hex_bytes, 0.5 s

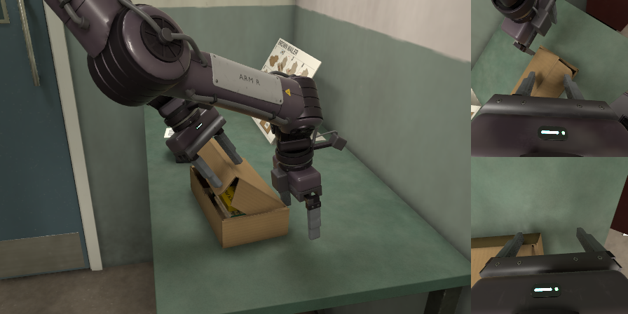R 129 471 718, 13 99 5, 34 0 -94, 110. L -17 387 752, 59 81 -5, -57 37 -73, 58. Base. Camera 532, 0 43 90, 100 -1 0

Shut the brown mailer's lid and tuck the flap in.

7F87FF8048008008000007628809329B38FA88E793800800800
